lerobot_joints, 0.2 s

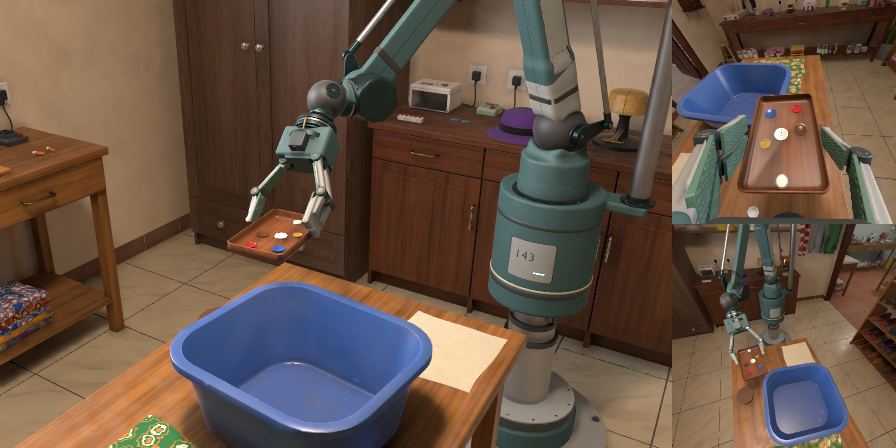R joints 31 22 137 42 54 -48, 867 -319 225, 78 15 -60, 10 -99 -12, 119. Torso joints 88. Camera 1846 380 760, -79 -46 -41, -51 86 1
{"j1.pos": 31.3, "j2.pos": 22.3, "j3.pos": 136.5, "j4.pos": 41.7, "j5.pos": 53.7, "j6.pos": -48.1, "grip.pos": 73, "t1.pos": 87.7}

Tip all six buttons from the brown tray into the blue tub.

{"j1.pos": 30.0, "j2.pos": 22.9, "j3.pos": 136.2, "j4.pos": 41.0, "j5.pos": 52.8, "j6.pos": -46.9, "grip.pos": 67, "t1.pos": 87.8}
